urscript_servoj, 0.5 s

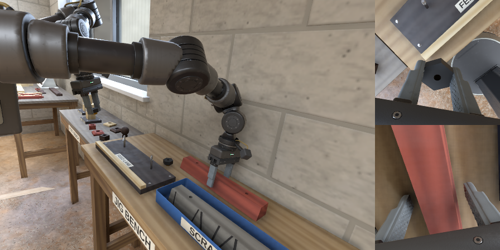R joints 93 21 -131 48 -69 33 -152, 622 -371 24, -16 0 -99, -99 0 16, 70. L joints 117 11 -102 142 -69 0 167, 362 85 182, 19 -8 -98, -80 -59 -11, 34. Torso joints 740. Camera 131 -748 392, 63 72 -29, 77 -63 9
servoj([1.6283, 0.3708, -2.2913, 0.8343, -1.2050, 0.5760, -2.6489]) # right
rq_move(94) # right
servoj([2.0462, 0.1835, -1.7744, 2.4798, -1.1969, 0.0035, 2.9093]) # left
rq_move(177) # left
set_torso([0.740])

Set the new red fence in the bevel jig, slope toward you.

servoj([1.6255, 0.3722, -2.2903, 0.8345, -1.2007, 0.5714, -2.6467]) # right
rq_move(187) # right
rq_move(200) # left
